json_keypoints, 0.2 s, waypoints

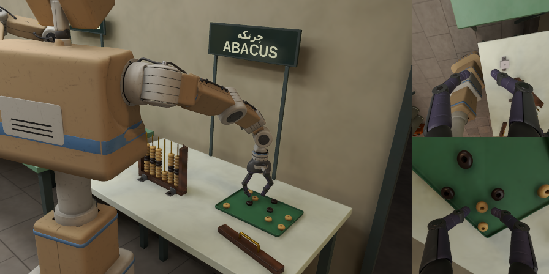R 466 -465 34, -1 0 -100, -49 87 0, 39, tips 0 -28 146, 0 28 146. L 359 328 284, 0 0 -100, 89 -45 0, 39, tips 0 28 146, 0 -28 147. Base. Camera -742 -668 712, 88 31 -35, 34 -94 4
{"right": {"points": [467.1, -464.9, 154.2, 480.8, -490.6, 34.1, 451.7, -439.2, 34.3], "thumb": [0.0, -27.9, 145.7], "index": [0.0, 27.9, 146.0]}, "left": {"points": [359.1, 328.2, 404.0, 385.3, 314.8, 284.0, 332.4, 341.4, 284.0], "thumb": [0.0, 28.2, 145.9], "index": [0.0, -27.6, 147.1]}, "base": [0.0, 0.0, 0.000]}

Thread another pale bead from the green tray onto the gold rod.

{"right": {"points": [467.3, -463.6, 153.9, 481.9, -489.4, 33.9, 452.7, -437.8, 33.9], "thumb": [0.0, -28.4, 145.8], "index": [0.0, 28.0, 146.0]}, "left": {"points": [358.8, 328.4, 404.0, 385.0, 314.9, 283.9, 332.2, 341.4, 284.0], "thumb": [0.0, 27.5, 146.0], "index": [0.0, -27.7, 147.0]}}
